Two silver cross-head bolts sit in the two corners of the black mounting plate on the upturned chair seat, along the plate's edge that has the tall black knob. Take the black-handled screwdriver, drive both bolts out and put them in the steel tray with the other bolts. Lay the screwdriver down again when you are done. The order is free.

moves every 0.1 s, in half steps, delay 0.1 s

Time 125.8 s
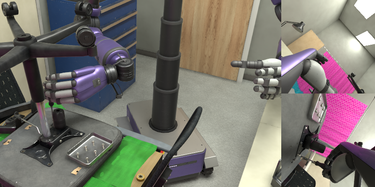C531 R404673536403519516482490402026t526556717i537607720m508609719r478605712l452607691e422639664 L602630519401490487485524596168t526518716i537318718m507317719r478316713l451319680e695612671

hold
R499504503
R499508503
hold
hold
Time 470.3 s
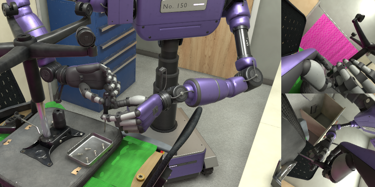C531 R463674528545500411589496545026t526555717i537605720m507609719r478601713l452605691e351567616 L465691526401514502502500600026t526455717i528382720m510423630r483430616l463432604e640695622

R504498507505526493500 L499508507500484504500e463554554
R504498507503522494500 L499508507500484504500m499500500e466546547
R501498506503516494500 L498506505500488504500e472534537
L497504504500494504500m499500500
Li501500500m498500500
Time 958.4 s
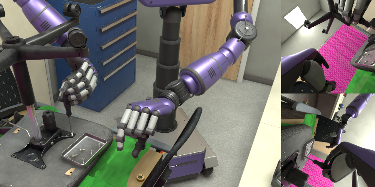C531 R425669520459525413590496456026t528556718i537608720m507608719r479602713l452606691e341565620 L490689467468566432553572545045t527467718i527368720m511424630r483430616l463432604e618629611

R510496497499534498500
R512496498496534497500
R512498496496532497500
R509498495497532499500e541662512
R508496494496532500500
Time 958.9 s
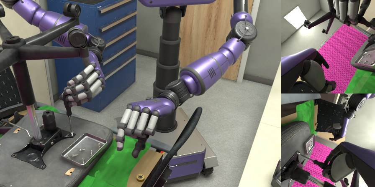C531 R426669520432526431570495429026t528556718i537608720m507608719r479602713l452606691e346601623 L490689467468566432553572545045t527467718i527369720m511424630r483430616l463432604e618629611

R507498496497532499500
R508498494497534499500
R507502496498528501500
R504504500t501527491
R501502502
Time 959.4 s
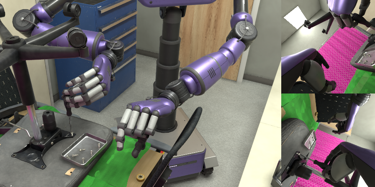C531 R427670519415526454547496412026t528556718i537608720m507608719r479602713l452606691e360630623 L491689467468566432553572545045t527467718i527368720m511424630r483430616l463432604e618629611

R497500504497498499500
hold
hold
hold
hold
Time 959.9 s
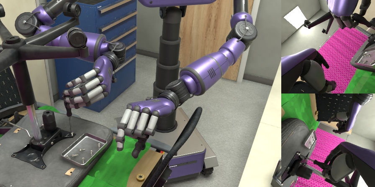C531 R427671519415526453547495412026t527556718i537608720m507608719r479602713l452606691e360630623 L490689467468566432553572545045t527467718i527368720m511424630r483430616l463432604e618629611

hold
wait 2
R501498506
R502498508
hold
R500498504
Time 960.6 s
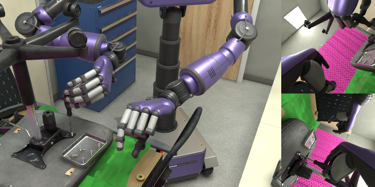C531 R427670520416526453547495412026t527556718i537608720m507608719r479602713l452606691e360630624 L490689467468566432553572545045t527467718i527369720m511424630r483430616l463432604e618629611

hold
hold
R499502503
R501506502
R501506502
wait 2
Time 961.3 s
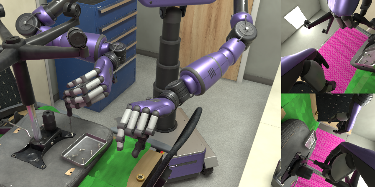C531 R427671520415525453547494412026t526556718i537608720m507608719r479602713l452606691e360631624 L490689467468566432553572545045t527467718i527369720m511424630r483430616l463432604e618629611

R497502504
hold
R497500504
R497496504
R499494503
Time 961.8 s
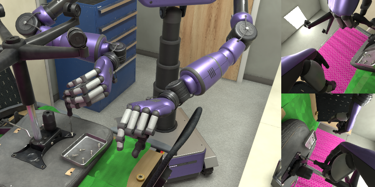C531 R427671520416526453547494412026t526556718i537608720m507608719r479602713l452606691e360630624 L490689467468566432553572545045t527467718i527368720m511424630r483430616l463432604e618629611

R500494500
R501496497
hold
hold
hold
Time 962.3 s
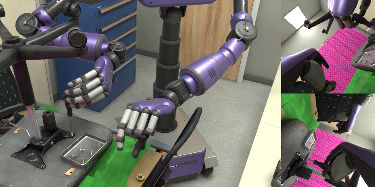C531 R427671519415526453547495412026t526556718i537608720m507608719r479602713l452606691e360631623 L490689467468566432553572545045t527467718i527369720m511424630r483430616l463432604e618629611

hold
R499502503
R500506504
hold
R499500503
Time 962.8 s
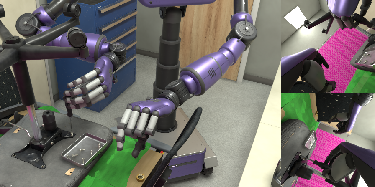C531 R428671520415525453547494412026t526556718i537607720m507608719r479602713l452606691e361631624 L490689467468566432553572545045t527467718i527368720m511424630r483430616l463432604e618629611

hold
Rt502527492i498481493m501490496
hold
hold
R497502506500488500500
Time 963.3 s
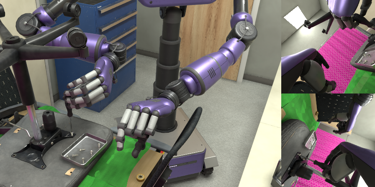C531 R428671520415526453547495412026t526556718i536607719m507608719r479602713l452606691e360631624 L490689467468566432553572545045t527467718i527368720m511424630r483430616l463432604e618629611

R493502508500474500500
R490502512500466500500
R489502513500464500500
R488502511500464500500
R487502509502464499500
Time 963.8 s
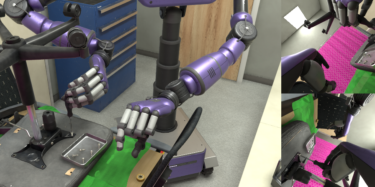C531 R427672520433525430571494430026t525556718i536607719m507608719r479602713l452606691e345601625 L490689467469566432553572545045t527467718i527369720m511424630r483430616l463432604e618629611

R486500508502464499500
R484500508502464499500
R483502507503464501500
R483502507501464502500
R482500505501460502500
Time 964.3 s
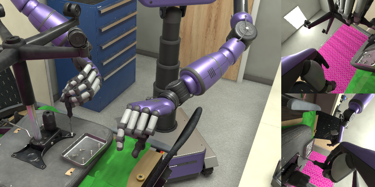C531 R426672520462525411591493460026t525556718i536607719m507608719r479602713l452606691e342563619 L490689467468566432553572545045t527467718i527368720m511424630r483430616l463432604e618629611

R480500504501456502500
R478500501503454501500t505527491
R477500499502452504500
R478500496502452504500
R479502495501454502500
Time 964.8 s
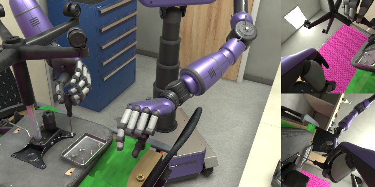C531 R425671521507525403600494506026t526556717i536607719m508608719r479602713l452606691e347540613 L490689467468566432553572545045t527467718i527368720m511424630r483430616l463432604e618629611

R481502494501456502500
R483502493499456503500
R485502492499462503500
R487500493501470502500
R492494498501484502500
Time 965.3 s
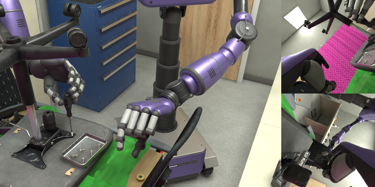C531 R423672520545525414589494545026t526556717i536607719m508608719r479602713l452606691e348540610 L490689467468566432553572545045t527467718i527368720m511424630r483430616l463432604e618629611

R498486501
R505484504499512503500
R509486504501522502500
R513492507500534500500
R515494510499546498500
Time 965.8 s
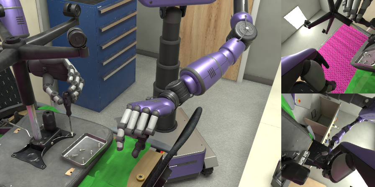C531 R424669519534526410594495534026t526555717i536607719m508608719r479602713l452606691e349535611 L490689467468566432553572545045t527467718i527368720m511424630r483430616l463432604e618629611

R516496512499552498500
R518496513499552498500
R519498510499548498500
R518498508499546498500
R519496506499546498500
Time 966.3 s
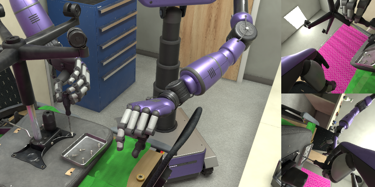C531 R424669520485525404599495484026t526555717i536607719m508608719r479602713l452606691e345543617 L490689467468566432553572545045t527467718i527368720m511424630r483430616l463432604e618629611

R520496503499546498500
R519498501499540498500
R514498501499534498500
R512496501498532496500
R512496498496532497500e502644521
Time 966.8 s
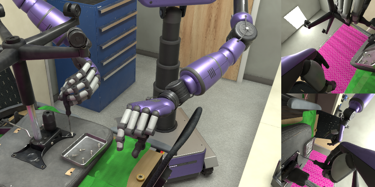C531 R425669520449526418584496446026t526555717i536607719m508608719r479602713l452606691e341571620 L490689467468566432553572545045t527467718i527368720m511424630r483430616l463432604e618629611

R512496496497532499500
R508500498497532499500
R509496495496530497500
R509496495497530499500
R509496495497532499500
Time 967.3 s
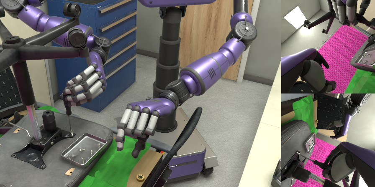C531 R426669520426526438563496423026t526555717i536607719m508608719r479602713l452606691e348608625 L490689467468566432553572545045t527467718i527369720m511424630r483430616l463432604e618629611

R509502495497534499500
R509504495496528502500
R505502497496514502500
R501502502
hold
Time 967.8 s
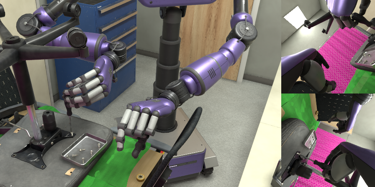C531 R427670520415526454546495412026t527555717i536607719m508607719r479602713l452606691e361632625 L490689467468566432553572545045t527467718i527368720m511424630r483430616l463432604e618629611

hold
hold
hold
hold
R500500504
R502504504
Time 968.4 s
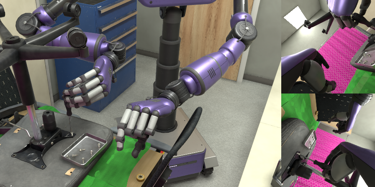C531 R427670520415525453547495412026t527555717i536607719m508607719r479602713l452606691e360631625 L490689467468566432553572545045t527467718i527369720m511424630r483430616l463432604e618629611

R501506502
hold
hold
hold
R497496504
